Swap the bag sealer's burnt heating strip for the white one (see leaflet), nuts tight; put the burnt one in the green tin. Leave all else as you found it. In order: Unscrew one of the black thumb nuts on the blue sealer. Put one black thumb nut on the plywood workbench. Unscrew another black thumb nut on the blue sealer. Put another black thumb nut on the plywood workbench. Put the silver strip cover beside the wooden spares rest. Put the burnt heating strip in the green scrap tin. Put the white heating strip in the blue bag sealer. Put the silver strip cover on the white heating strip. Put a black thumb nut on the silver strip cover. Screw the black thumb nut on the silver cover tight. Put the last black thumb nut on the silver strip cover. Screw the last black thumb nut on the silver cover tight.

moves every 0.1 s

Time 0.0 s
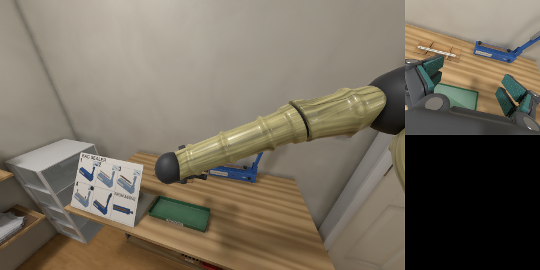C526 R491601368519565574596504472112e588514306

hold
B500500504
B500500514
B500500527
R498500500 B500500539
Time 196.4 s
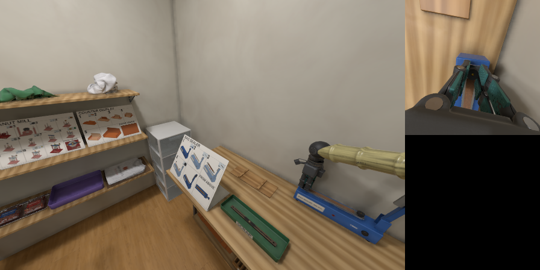C526 R648647392503600503584496554021e654550277

R499500500500514500500
R499500500501528500500
R499500500501532500500
R499500500502532501500
R500500500502533501500
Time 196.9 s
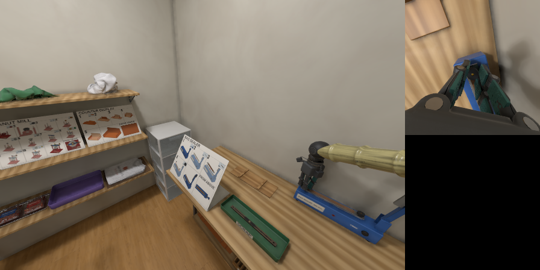C526 R648647392503600503600497505021e652547278

R500499500501533501500
R500499500501532500500e493489503
R500499500502532500500
R500499500502532501500
R500499500501532501500
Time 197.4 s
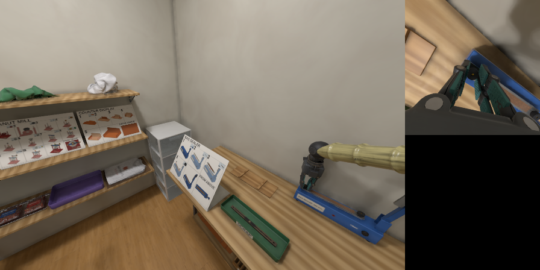C526 R648647392503600502584498446021e649543280

R500499500501532501500
R500499500502533500500
R500499499502533500500
R500499499502531500500
R500499499501524501500
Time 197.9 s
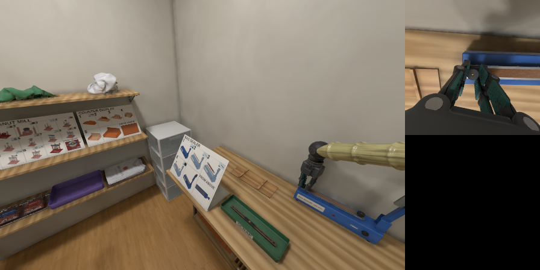C526 R648647392503600502541501409021e645539281

R500499500500495500500
hold
hold
hold
hold
R500499499500499500513
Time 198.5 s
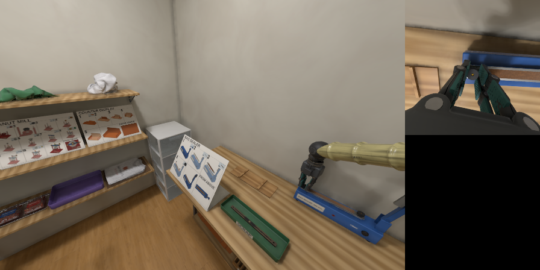C526 R648647392503600503547501412021e646539281

hold
hold
R499500500
R499499500500499499506
R498489498
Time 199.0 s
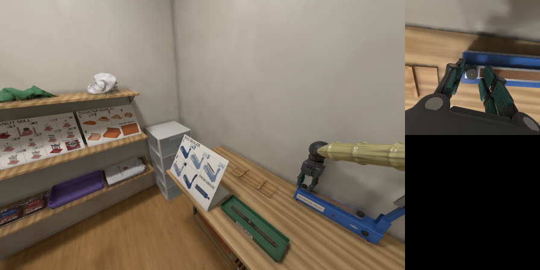C526 R648647391504600503549500413040e646539281

R497477495501500500505
R495473490506500497500
R493474486512500494505
R490474481516500493500
R488473477516500492505
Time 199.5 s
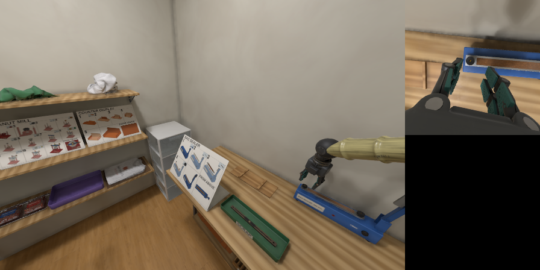C526 R644633384513597522549513414054e647524268

R486471472516500492500
R484471469516500493506
R485474469515500493500
R487477471515500493504
R487480474514500493500
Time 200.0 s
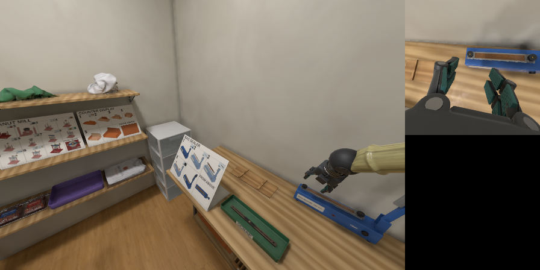C526 R637618368526583550552531421066e639498247

R488481476513500493503
R490484480512500494500
R492488485510499496500
R496493492506500498500
R498497498502500499500
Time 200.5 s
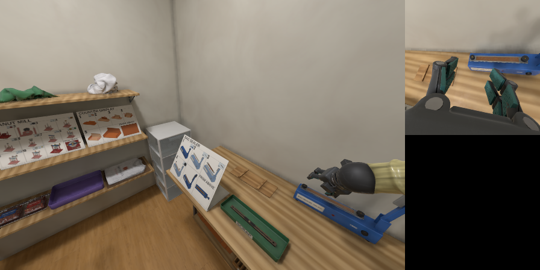C526 R632612359531571563556540427070e642496234

hold
R500500501
hold
hold
hold
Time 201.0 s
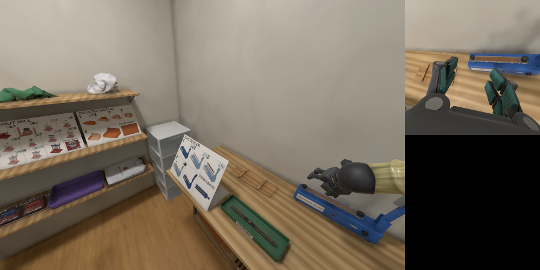C526 R632612360531571563556540427070e642496233

hold
hold
hold
hold
hold
